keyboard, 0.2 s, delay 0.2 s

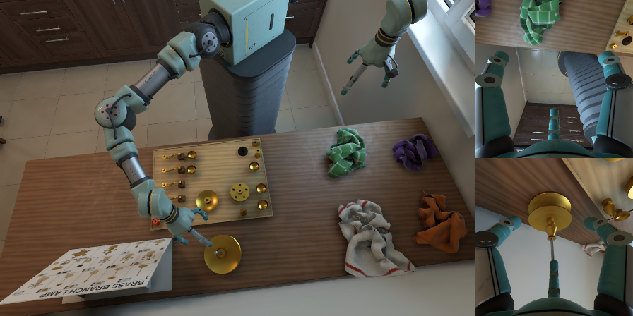R -152 852 74, 45 84 -29, 86 -32 39, 107, tips 0 -64 147, 52 30 147, -52 31 147. L 401 614 553, 0 100 0, -75 0 -66, 142, tips 0 82 147, 71 -41 147, -71 -41 147. Base. Camera 1010, -2 92 39, 100 2 0

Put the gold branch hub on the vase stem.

R> d14 f3 w22 k3 q7 j3 x30 thumb 0 5 0 index -6 -3 -2 middle 6 -4 -2
